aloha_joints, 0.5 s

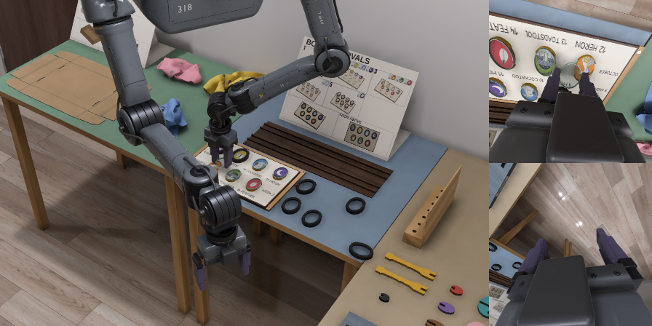R joints 19 -2 -7 78 1 -97 7, 536 -183 247, 0 0 -100, 0 -100 0, 94. L joints 12 22 -120 90 0 -66 58, -60 72 47, -1 1 -100, -86 -50 0, 39. Torso joints 772. Base. Camera 1437 -554 1361, -70 33 -63, 43 90 0
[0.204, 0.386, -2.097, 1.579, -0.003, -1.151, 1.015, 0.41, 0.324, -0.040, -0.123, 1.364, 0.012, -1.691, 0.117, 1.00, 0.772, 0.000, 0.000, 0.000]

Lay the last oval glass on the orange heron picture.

[0.159, 0.309, -2.106, 1.482, 0.016, -1.144, 1.013, 0.35, 0.324, -0.040, -0.123, 1.364, 0.012, -1.690, 0.117, 1.00, 0.772, 0.000, 0.000, 0.000]
